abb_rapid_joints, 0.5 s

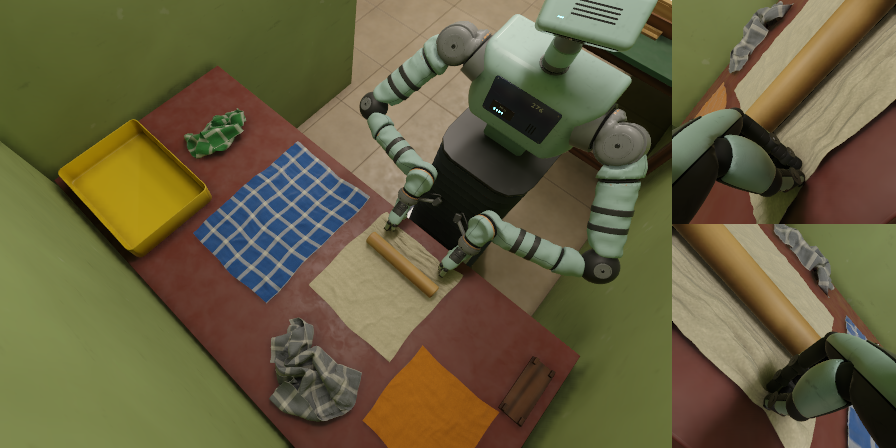R joints 36 34 -61 114 35 -100 105, 422 -86 13, 5 0 -100, 100 0 5, 0, tips 12 32 105, 18 44 106, 4 44 105. L joints 43 43 -68 116 38 -94 110, 424 113 13, 3 0 -100, -100 1 -3, 2, tips 13 -31 105, 18 -44 106, 3 -47 105. Torso joints 266. Base. Camera 927 111 1178, -30 -27 -91, -68 73 1
T_ROB_R: MoveAbsJ [36.3,34.4,-61.1,113.6,35.0,-99.5,105.4], vmax, fine, tool0;
T_ROB_R: g_MoveTo 0.0;
T_ROB_R: Set_thumb [12.4,31.7,104.7];
T_ROB_R: Set_index [17.8,43.7,105.6];
T_ROB_R: Set_middle [3.5,44.5,105.4];
T_ROB_L: MoveAbsJ [42.5,42.6,-68.2,115.5,38.5,-94.3,110.4], vmax, fine, tool0;
T_ROB_L: g_MoveTo 1.6;
T_ROB_L: Set_thumb [12.7,-31.0,105.1];
T_ROB_L: Set_index [17.8,-43.6,106.0];
T_ROB_L: Set_middle [3.2,-46.8,105.5];
Set_torso [265.6];
Set_base [0.0,0.0,0.0];

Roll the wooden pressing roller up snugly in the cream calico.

T_ROB_R: MoveAbsJ [36.5,34.4,-61.2,113.0,34.8,-98.9,105.2], vmax, fine, tool0;
T_ROB_R: Set_thumb [16.2,63.5,90.4];
T_ROB_R: Set_index [15.2,22.7,95.4];
T_ROB_R: Set_middle [4.5,30.9,99.8];
T_ROB_L: MoveAbsJ [42.6,42.5,-68.3,114.7,38.0,-93.5,110.0], vmax, fine, tool0;
T_ROB_L: g_MoveTo 0.0;
T_ROB_L: Set_thumb [14.3,-51.2,98.9];
T_ROB_L: Set_index [16.4,-30.6,100.3];
T_ROB_L: Set_middle [3.6,-37.1,103.1];
Set_base [0.1,0.0,0.0];
